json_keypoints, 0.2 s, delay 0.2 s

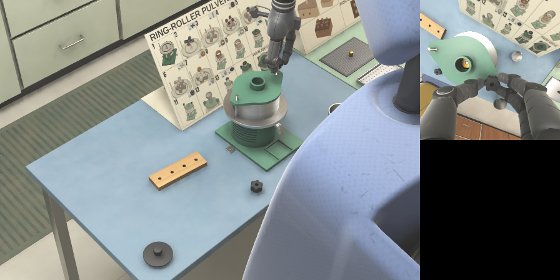R 725 -393 234, 0 -1 -100, 52 -85 1, 22, tips 0 -22 176, 15 23 178, -15 22 178. Base. Camera -312 582 1360, 57 -41 -71, -58 -82 1
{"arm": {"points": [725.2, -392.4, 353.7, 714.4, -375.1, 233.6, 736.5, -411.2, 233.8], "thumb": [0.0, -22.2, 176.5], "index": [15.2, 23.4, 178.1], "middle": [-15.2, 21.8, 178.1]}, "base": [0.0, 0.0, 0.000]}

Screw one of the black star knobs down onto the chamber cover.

{"arm": {"points": [723.6, -393.6, 349.2, 718.3, -383.7, 229.0, 732.7, -407.1, 229.6], "thumb": [0.0, -10.2, 172.4], "index": [15.2, 14.5, 175.2], "middle": [-15.2, 12.3, 174.9]}}
